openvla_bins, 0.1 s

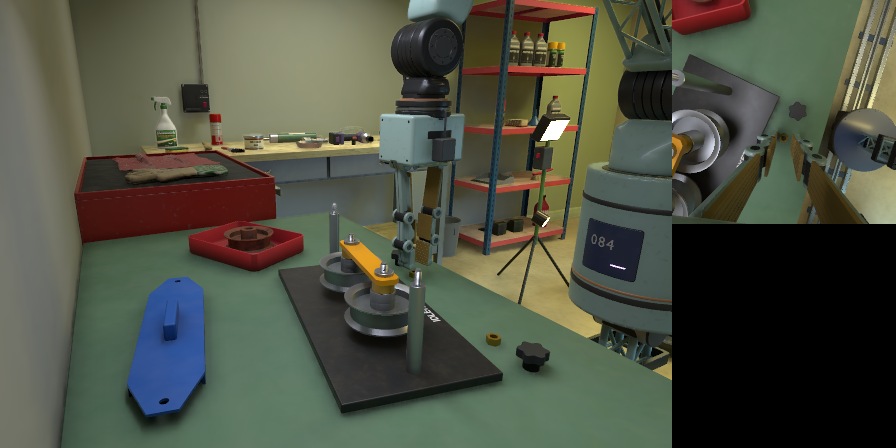R 141 51 795, 0 96 28, 83 -16 54, 28. Camera 314, 0 -96 -28

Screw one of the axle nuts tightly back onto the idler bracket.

128 130 129 128 128 128 41
